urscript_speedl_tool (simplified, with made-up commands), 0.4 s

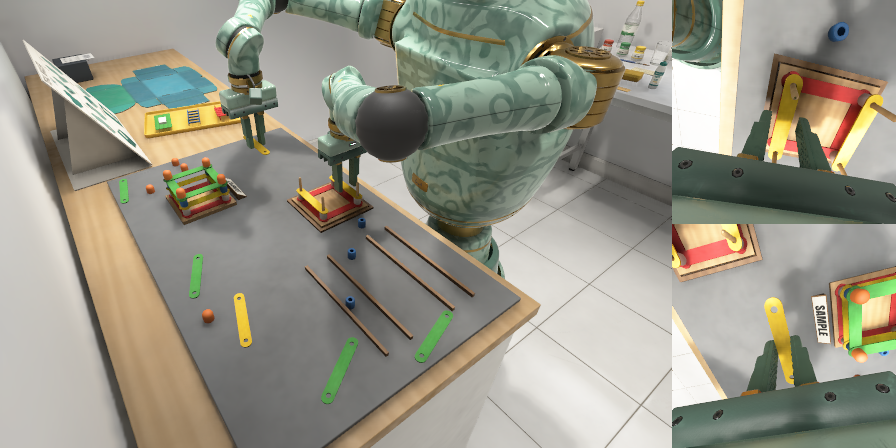R -191 422 828, 0 100 0, -82 0 -58, 17. L 11 495 758, 0 100 0, -82 0 -58, 30. Base. Camera 550, -1 63 78, 100 2 0

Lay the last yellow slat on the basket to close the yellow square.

right: speedl(in_tool([0.056, -0.037, 0.000, 0.00, 0.00, 0.72]), a=5)
right: rq_move(234)
left: speedl(in_tool([0.048, 0.091, -0.108, 0.00, 0.00, 0.09]), a=5)
left: rq_move(179)
set_base([0.000, 0.000, 0.000])
